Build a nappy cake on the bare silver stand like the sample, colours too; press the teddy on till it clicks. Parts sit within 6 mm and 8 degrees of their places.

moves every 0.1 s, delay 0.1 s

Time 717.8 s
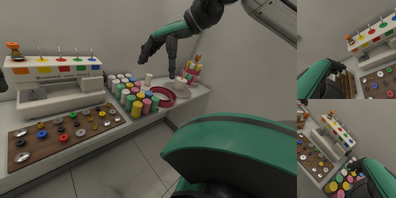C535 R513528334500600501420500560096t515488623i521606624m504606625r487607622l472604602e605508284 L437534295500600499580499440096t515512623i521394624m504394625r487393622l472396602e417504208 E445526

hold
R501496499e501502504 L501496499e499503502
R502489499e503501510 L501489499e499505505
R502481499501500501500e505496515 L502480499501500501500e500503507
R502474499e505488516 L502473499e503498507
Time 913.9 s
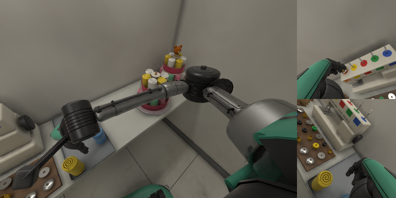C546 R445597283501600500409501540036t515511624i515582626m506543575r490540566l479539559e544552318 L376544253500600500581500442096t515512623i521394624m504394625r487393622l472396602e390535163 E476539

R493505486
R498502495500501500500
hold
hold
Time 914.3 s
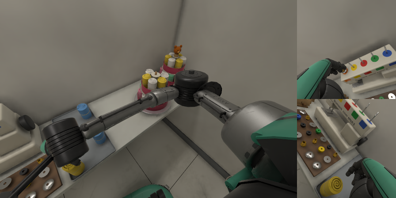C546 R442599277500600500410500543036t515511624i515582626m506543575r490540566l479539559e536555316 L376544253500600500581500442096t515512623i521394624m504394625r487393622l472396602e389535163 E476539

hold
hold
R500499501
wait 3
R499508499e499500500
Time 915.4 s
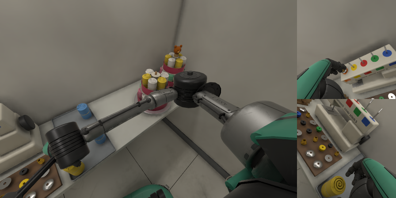C546 R441604277500600500410500543033t515514624i515580626m506543573r490540566l479539559e535556315 L376544253500600500581500442096t515512623i521394624m504394625r487393622l472396602e389535163 E476539

R501507500i500495500m500499500r500500501l501500500
Rt500509500i500495500l501500500
R500501500t500504500i500494500m500500501r500500501l500500501
Rt500504500i500494500
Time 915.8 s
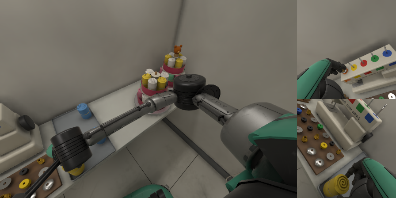C546 R441607277500600500410500543027t515518624i515576626m506543574r490540566l479539559e536558315 L376544253500600500581500442096t515512623i521394624m504394625r487393622l472396602e389535163 E476539

Rt500499500
Rt500503499i500497499m500500499r500500499l500500499
Rm500500497r500500497l500500498
R500497500t500506499i500497499l501500497
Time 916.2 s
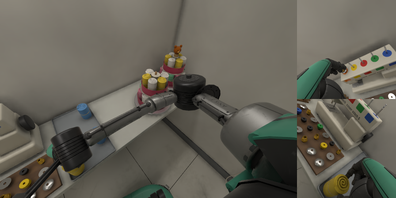C546 R441607277500600500410500543023t515519624i515572626m506543574r490540566l479539560e536558315 L376544253500600500581500442096t515512623i521394624m504394625r487393622l472396602e389535163 E476539

R500485500m500500497r500500497
R501471501t500504500i500496500r500501498l500501498
R505460509i501496500m500500498r500501498e505479507
R510457520
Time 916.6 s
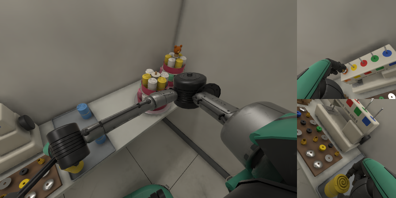C546 R441602277500600500410500543021t515521624i515573625m506543570r490540563l479539557e536556315 L376544253500600500581500442096t515512623i521394624m504394625r487393622l472396602e389535163 E476539

R516463534500499500500
R521473544
R523478551500499500500
R524479551500499500500
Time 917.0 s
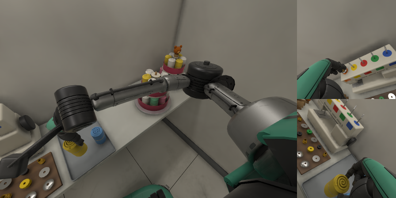C546 R447588290500600500409500542021t515521624i515572626m506543569r490541562l478540556e546548319 L375544253500600500581500442096t515512623i521394624m504394625r487393622l472396602e390535163 E476539

R523479551500499500500e540486501
R523479551500499500500
R523479551500499500500
R524480551500499500500
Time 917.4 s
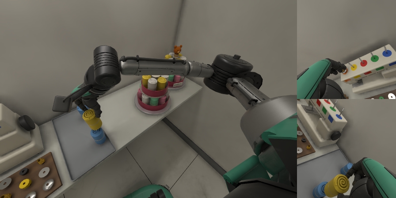C546 R456579311500600500409500541021t515521624i515572626m506543569r490541562l478540556e562543319 L375544253500600500581500442096t515512623i521394624m504394625r487393622l472396602e389535163 E476539

R523479551500499500500
R523479551500499500500
R523479551500499500500
R523479551500499500500e512491497
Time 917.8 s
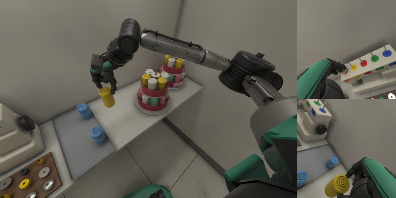C546 R466571332500600500408500539021t515521624i515572626m506543569r490541562l478540556e572540318 L375544253500600500581500442096t515512623i521394624m504394625r487393622l472396602e389535163 E476539

R523479551e508491498
R524479551501499500500t501504499i500496499e504492499
R525480551501498500500e501494500
R526480550e498493501
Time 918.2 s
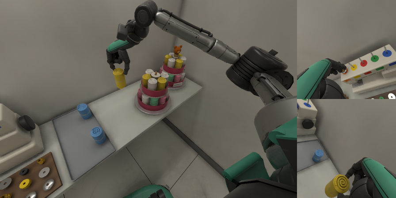C546 R476563353500600500408500538021t515522624i515572625m506543569r490541562l478540556e575537317 L375544253500600500581500442096t515512623i521394624m504394625r487393622l472396602e389535163 E476539

R531484546500499500500e500494500
R538488541500499500500
R547494534
R552499527501499501500
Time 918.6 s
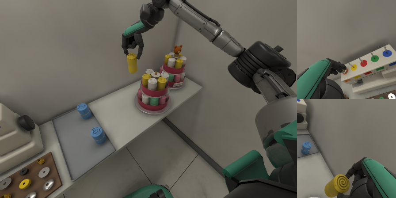C546 R489557372500600500407500536020t515522624i515572625m506543569r490541562l478540556e575535317 L376544253500600500581500442096t515512623i521394624m504394625r487393622l472396602e390535163 E476539

R556504520
R555505516
R545505511500499499500e519499491
R532504508
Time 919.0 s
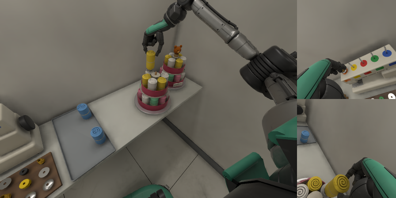C546 R511558381499600500407499535020t515522624i515572625m506543569r490541562l478540556e584536313 L375544253500600500581500442096t515512623i521394624m504394625r487393622l472396602e389535163 E476539

R516502504
hold
hold
hold
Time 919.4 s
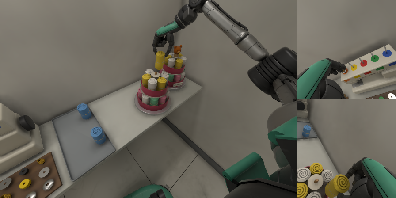C546 R519559383500600500406500534020t515522624i515572625m506543569r490541562l478540556e587536311 L375544253500600500581500442096t515512623i521394624m504394625r487393622l472396602e389535163 E476539

hold
R501503501497500502500
R501507503493500503500
R501515503492500503500
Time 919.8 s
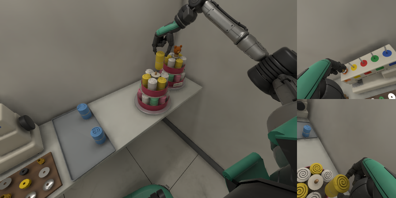C546 R519559383499600499406500535020t515522624i515572625m506543569r490541562l478540556e587536312 L375544253500600500581500442096t515512623i521394624m504394625r487393622l472396602e389535163 E476539

R501521502492500503500
R501524500495500502500
R500523499497500501500
R500521499
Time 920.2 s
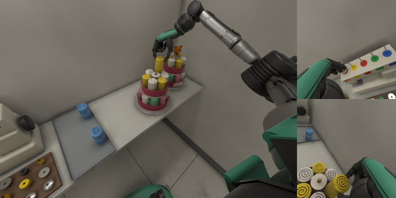C546 R520567384495599488406500535020t515522624i515572625m506543569r490541562l478540556e585539313 L376544253500600500581500442096t515512623i521394624m504394625r487393622l472396602e389535163 E476539

R500521500
R500522500501500500500
R500523499502500499500
R500520499503500499500
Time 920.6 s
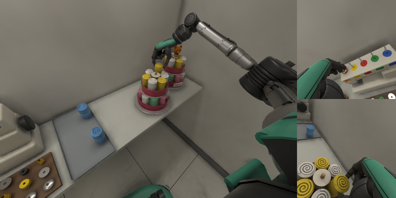C546 R520576384495599488406500535020t515522624i515572625m506543569r490541562l478540556e586542312 L375544253500600500581500442096t515512623i521394624m504394625r487393622l472396602e389535163 E476539

R500516499
R500509499
R500503500501500500500
hold
